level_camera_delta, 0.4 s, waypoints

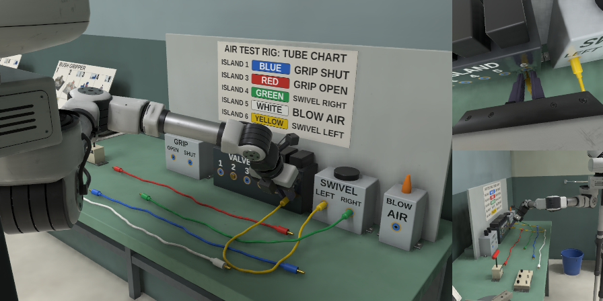R 149 463 1006, 40 77 49, 77 1 -64, 14. Base. Camera 521, 0 33 95, 100 1 0

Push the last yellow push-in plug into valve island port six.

R499501498500500500487 B500500500
